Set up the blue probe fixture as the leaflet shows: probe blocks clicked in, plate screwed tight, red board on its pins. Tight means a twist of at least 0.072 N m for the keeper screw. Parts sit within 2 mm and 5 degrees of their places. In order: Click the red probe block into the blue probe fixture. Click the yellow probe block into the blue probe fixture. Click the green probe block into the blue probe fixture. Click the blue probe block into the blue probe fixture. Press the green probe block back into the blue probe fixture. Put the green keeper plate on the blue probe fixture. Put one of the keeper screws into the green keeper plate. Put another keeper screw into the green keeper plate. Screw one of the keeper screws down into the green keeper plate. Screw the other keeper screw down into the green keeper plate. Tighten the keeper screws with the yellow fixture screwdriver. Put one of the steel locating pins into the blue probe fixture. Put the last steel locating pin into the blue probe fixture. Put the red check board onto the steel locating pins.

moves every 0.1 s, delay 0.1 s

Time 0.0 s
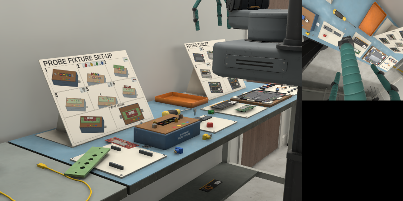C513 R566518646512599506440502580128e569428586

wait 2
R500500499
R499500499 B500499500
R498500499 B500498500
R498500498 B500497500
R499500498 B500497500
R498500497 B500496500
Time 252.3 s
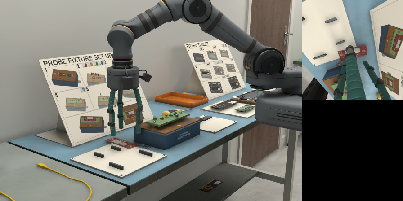C513 R482594553501600501403501523077e535499559

R498521504499500502500
R499522504499500502500
R500516502
R500509501
hold
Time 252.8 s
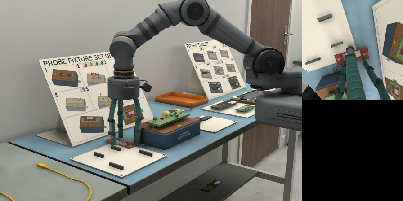C513 R481602554499600500403499523074e534501560

hold
R500501500500500500490
hold
R501501500
hold
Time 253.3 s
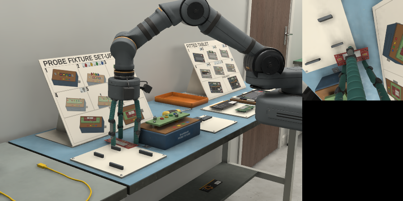C513 R481602554498600499403498523067e534501560

hold
R501500500
R501489500
R500477501501501499500
R500467501501505499500
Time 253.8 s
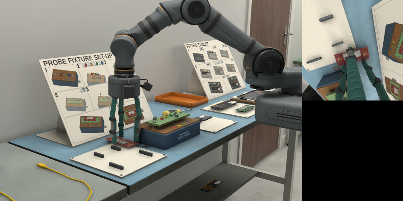C513 R481599554498600499403499523066e535500560

R501463501500511499500
R504459501500524500500
R510458503500537500500
R526471508500543499500e527476498
R542489515500543499500e535472499
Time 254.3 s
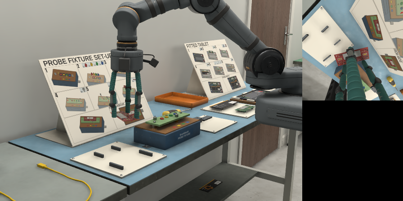C513 R484579555498600500421499562066e541492561

R551499517500543499500e540473500
R552501519500543499500e540476500
R552501519500543499500
R549501517500540498500
R537506512500530498500
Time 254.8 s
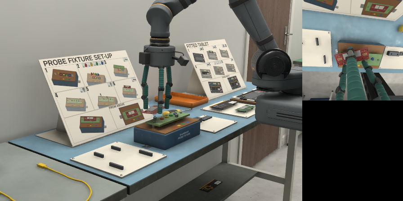C513 R511578565498600500490500599066e563478561

R522511507501518498500
R510509504501508498500
hold
hold
hold
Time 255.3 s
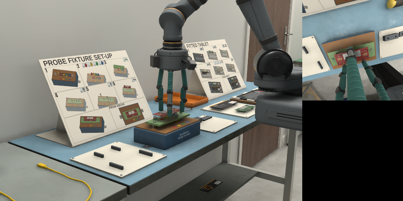C513 R520581568499600500514500599066e569475561

hold
hold
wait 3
R501500500501500501500
R501500501501500502500
R501500500
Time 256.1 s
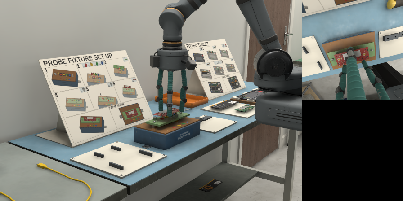C513 R520581568499600501514499599066e569475561

R500502500
R500503500
R500504501
R500504501
R500504500
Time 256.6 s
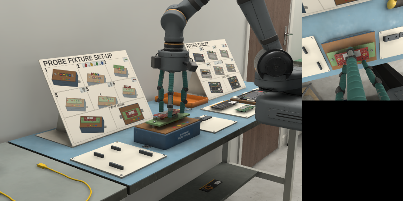C513 R520582568498600501514499599066e570475561

R500503500
hold
hold
R500501500500500500514
hold
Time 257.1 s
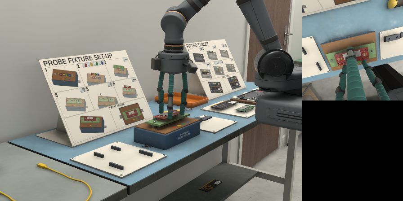C513 R520583568498600501514499599066e569475561

hold
hold
hold
hold
R500493500
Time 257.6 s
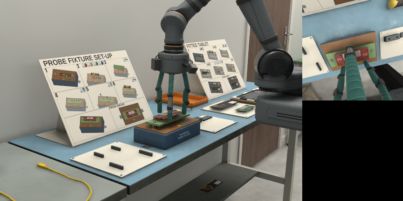C513 R520583568498600501514499599080e569475561

R500481500500500501500
R500468500500500503500
R500459500499499505500
R499454499498499506500
R499451499498500507500
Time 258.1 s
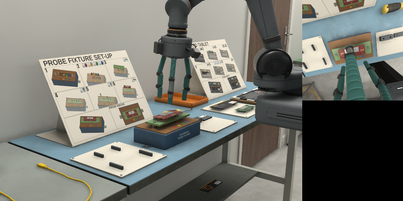C513 R520568568492600500513501599080e577472561

R500462500499500506500
R500482500
hold
hold
hold
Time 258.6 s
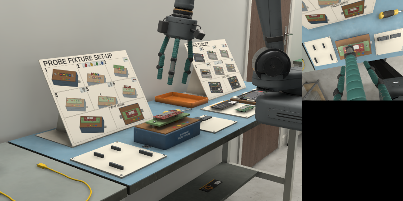C513 R519556568485599499513503599080e587470561

hold
hold
hold
hold
hold
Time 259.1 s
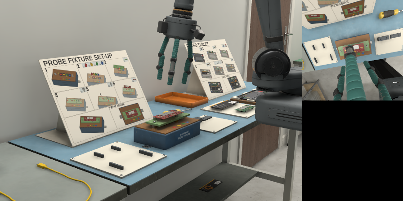C513 R520556568485599499513503599080e587470561

hold
hold
hold
hold
hold
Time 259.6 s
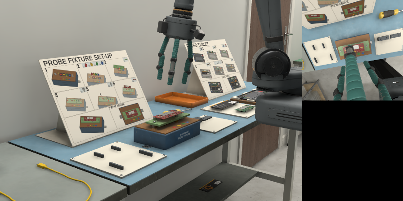C513 R520556568486599499513503599080e587470561

done
